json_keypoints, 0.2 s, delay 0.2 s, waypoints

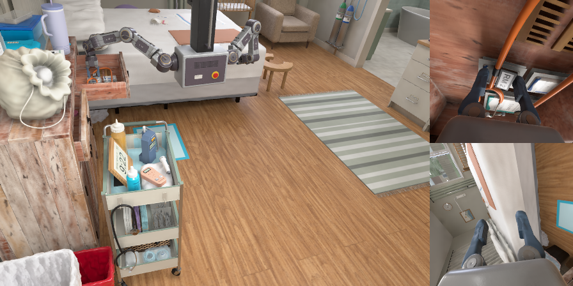R 315 -455 875, 90 -17 -40, -40 8 -91, 48. L 299 610 865, -21 3 -98, -15 -99 0, 42. Base. Camera -1618 721 1736, 70 -38 -60, -42 -90 9
{"right": {"points": [206.9, -434.7, 923.4, 328.3, -457.9, 906.2, 301.2, -452.5, 843.6]}, "left": {"points": [324.7, 606.5, 981.9, 294.9, 579.5, 864.8, 304.0, 640.4, 864.6]}, "base": [0.0, 0.0, 0.000]}

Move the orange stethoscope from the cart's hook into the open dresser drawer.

{"right": {"points": [206.5, -434.8, 922.5, 328.1, -457.9, 906.0, 301.3, -452.3, 843.2]}, "left": {"points": [324.5, 607.1, 985.8, 294.0, 580.3, 868.7, 303.6, 641.2, 868.5]}, "base": [-0.2, 0.1, 0.000]}
